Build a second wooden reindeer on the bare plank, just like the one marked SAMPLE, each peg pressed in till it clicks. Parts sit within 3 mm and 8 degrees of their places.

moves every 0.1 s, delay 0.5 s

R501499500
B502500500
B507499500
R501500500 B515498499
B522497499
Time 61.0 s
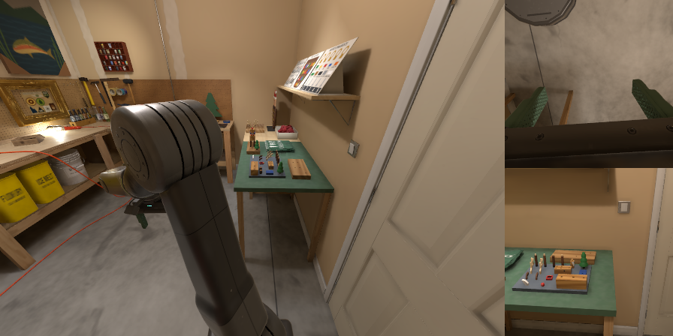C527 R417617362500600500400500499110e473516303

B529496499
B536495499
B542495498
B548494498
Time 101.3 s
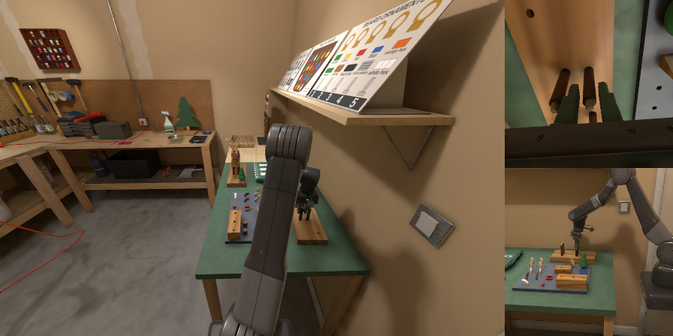C528 R563647413500599514400500502024e521533345

R447496494497500500540
R446505493498500500540
R448511492498499500540
R449513493498499501540
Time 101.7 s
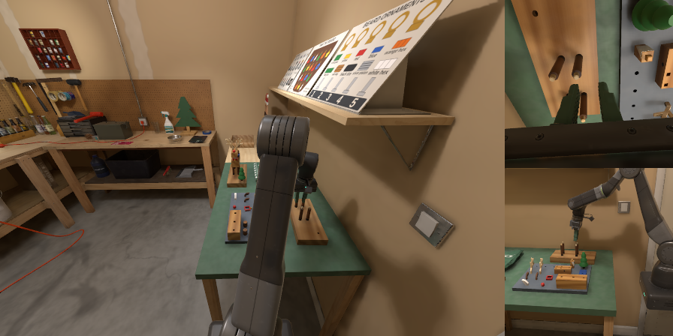C528 R556629412500599513400500502024e516526336

R448514493498499501530
R448515493497499500500
R449515493
R449515493498500501500
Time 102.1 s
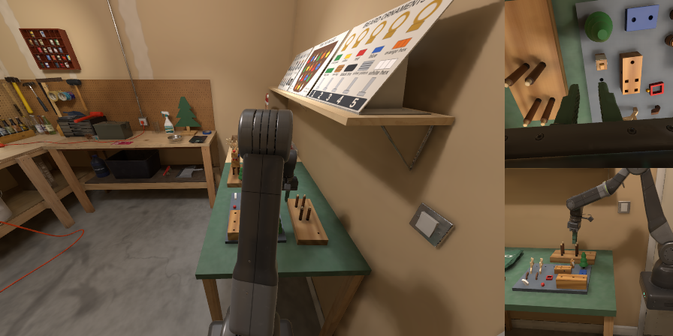C528 R534628410501600509400501501029e506522331

R449515493498500501500
R450516493497499501500
R453516493
R459515494498500500500
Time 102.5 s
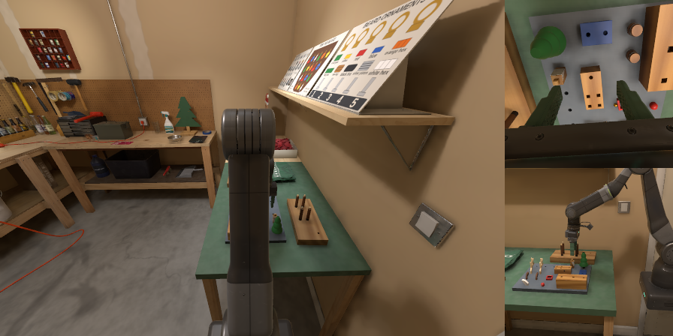C528 R511635408501600505400501500070e497522331

R472511496
R484508498
R494504498
hold
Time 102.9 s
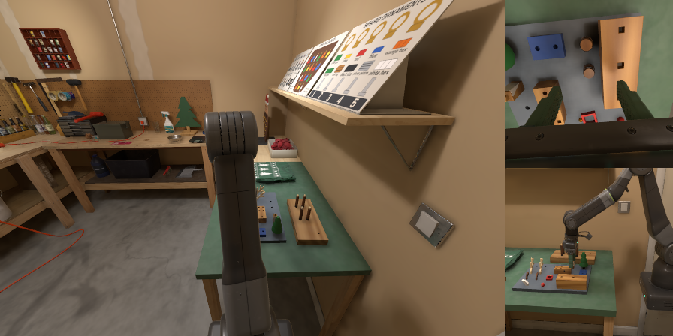C528 R489642405500600501400500499070e488524333

R501499499
hold
hold
hold
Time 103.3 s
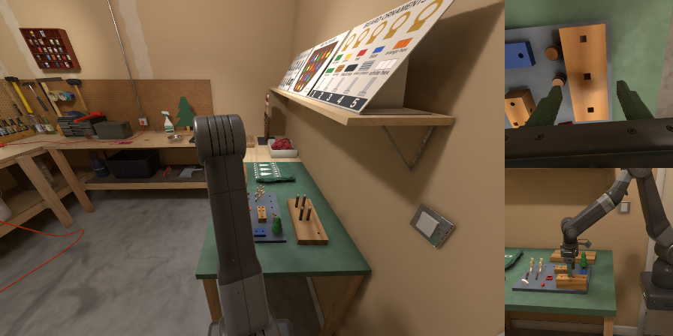C528 R478647404501600500400501499070e482526336

hold
R502500499
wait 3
R501503499
R501509499500499501500
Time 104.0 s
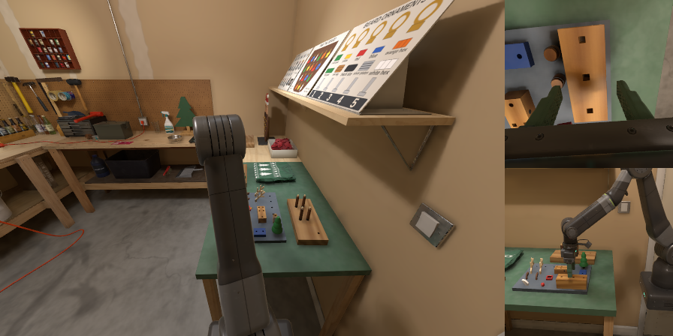C528 R478647404500600500400500499070e482526336

R501517499
R502521499
R501518499501500500500
R500512499
